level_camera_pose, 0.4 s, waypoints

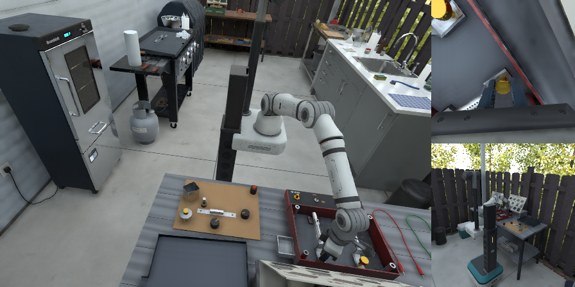R 452 806 386, 0 100 -1, -61 -1 -79, 26. Base. Camera 1726, 4 63 78, 100 -7 0
R613702346500600499439499421026 B500500500

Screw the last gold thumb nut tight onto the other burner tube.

R613702346500600499431499428000
